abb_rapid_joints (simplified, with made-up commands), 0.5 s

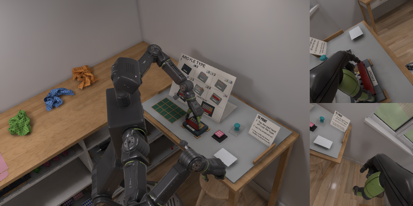R joints 115 100 -80 121 -81 85 -170, 338 -404 312, 0 0 -100, 97 25 0, 26, tips 15 18 124, 15 75 126, 7 43 74, -10 40 66, -21 39 59. L joints 96 58 -118 117 99 -31 -7, 380 135 68, -18 -11 -98, -51 86 0, 64, tips 16 7 124, 15 -99 125, 7 -45 62, -10 -43 56, -22 -42 51. Torso joints 454. Base. Camera 107 -1128 1438, 4 74 -67, 98 -15 -11
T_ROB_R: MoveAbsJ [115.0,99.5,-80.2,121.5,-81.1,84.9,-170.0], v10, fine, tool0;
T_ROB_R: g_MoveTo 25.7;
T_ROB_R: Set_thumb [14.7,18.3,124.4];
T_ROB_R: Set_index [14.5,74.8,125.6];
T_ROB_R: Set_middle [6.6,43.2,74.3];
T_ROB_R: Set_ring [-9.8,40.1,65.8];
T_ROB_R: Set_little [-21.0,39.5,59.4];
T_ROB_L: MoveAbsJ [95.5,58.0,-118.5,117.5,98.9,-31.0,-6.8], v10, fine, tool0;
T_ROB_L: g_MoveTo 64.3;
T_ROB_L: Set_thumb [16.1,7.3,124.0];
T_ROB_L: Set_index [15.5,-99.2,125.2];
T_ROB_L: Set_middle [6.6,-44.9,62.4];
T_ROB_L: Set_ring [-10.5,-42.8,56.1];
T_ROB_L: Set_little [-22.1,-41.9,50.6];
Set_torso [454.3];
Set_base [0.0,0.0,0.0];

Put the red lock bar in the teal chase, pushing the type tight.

T_ROB_R: g_MoveTo 25.8;
T_ROB_R: Set_thumb [14.7,18.4,124.4];
T_ROB_R: Set_index [14.4,74.5,125.6];
T_ROB_R: Set_middle [6.6,43.1,73.7];
T_ROB_R: Set_ring [-9.8,40.3,65.4];
T_ROB_R: Set_little [-21.5,39.5,58.8];
T_ROB_L: MoveAbsJ [94.9,58.0,-118.5,117.2,98.6,-30.7,-7.1], v10, fine, tool0;
T_ROB_L: g_MoveTo 48.9;
T_ROB_L: Set_thumb [17.1,-26.5,125.1];
T_ROB_L: Set_index [16.0,-67.1,126.7];
T_ROB_L: Set_middle [6.6,-44.4,62.7];
T_ROB_L: Set_ring [-10.7,-43.0,56.0];
T_ROB_L: Set_little [-21.7,-41.9,50.5];
Set_base [0.0,-0.2,0.0];
